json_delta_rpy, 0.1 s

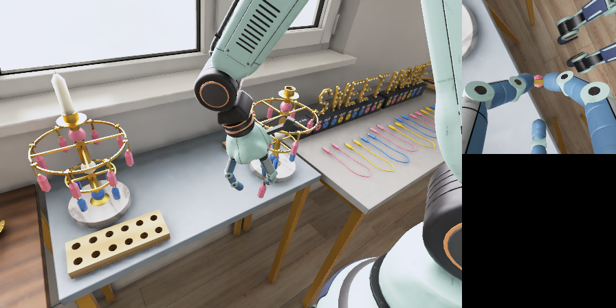R 296 37 167, -19 -40 -90, -58 78 -23, 42, tips 0 -14 146, 12 7 147, -51 30 147. Base. Camera -16 363 574, 63 -46 -62, -54 -84 7

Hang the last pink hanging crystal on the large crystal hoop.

{"arm": {"position": {"x": -9.2, "y": -18.7, "z": 7.4}, "rotation": {"roll": 0.1, "pitch": -0.1, "yaw": -8.4}, "grip": 0.27}}
